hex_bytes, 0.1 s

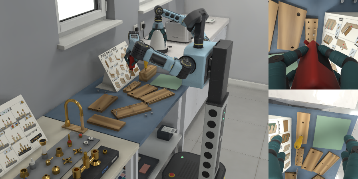R 184 724 2450, 0 100 0, 95 0 -32, 112, tips 19 -66 131, 19 66 131, -19 66 131, -19 -66 131. L -19 810 2146, -6 96 28, -89 -18 43, 15, tips 21 16 129, 19 -16 129, -19 -16 129, -19 19 130. Base. Camera 1869, 0 43 90, 100 0 0

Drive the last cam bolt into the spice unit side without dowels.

8008008008008008000008008008008008008008008008008008008007F980784C800800800FF5800800800800800800800800800800800800800800800
